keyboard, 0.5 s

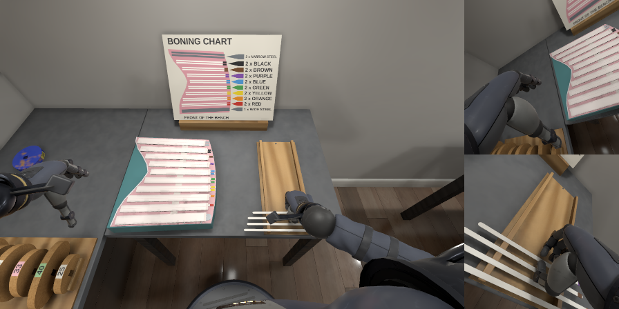R 186 693 275, 0 100 -3, 1 3 100, 1, tips 17 36 106, 18 59 108, 7 43 74, -10 41 66, -21 39 59. L -338 435 210, 0 100 0, 22 0 -98, 96, tips 15 12 123, 21 -106 124, 4 -106 125, -13 -107 122, -28 -104 102. Base. Head -13 53. Camera 1468, 0 80 60, 100 0 0

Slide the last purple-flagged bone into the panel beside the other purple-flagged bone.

R> r1 w2 i2
